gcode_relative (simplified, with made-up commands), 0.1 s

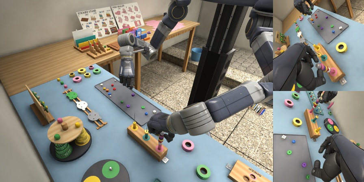R 473 -163 942, 2 2 -100, 62 78 3, 10, tips 17 29 106, 18 66 108, 7 43 74, -10 40 66, -22 39 59. L 583 144 940, 0 -1 -100, 13 99 -1, 10, tips 18 -29 106, 18 -64 108, 7 -44 70, -10 -41 61, -22 -39 55. Base. Camera 907 356 1444, -53 -58 -62, -74 67 0

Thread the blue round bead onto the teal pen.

T1 G91 G1 X-0.2 Y0.4 Z0.2 A0.0 B0.0 C0.0 S10.5
T2 G91 G1 X0.2 Y0.8 Z0.1 A-0.2 B-0.2 C11.0 S10.1
T2 M100 (middle) 0.8 0.8 1.4
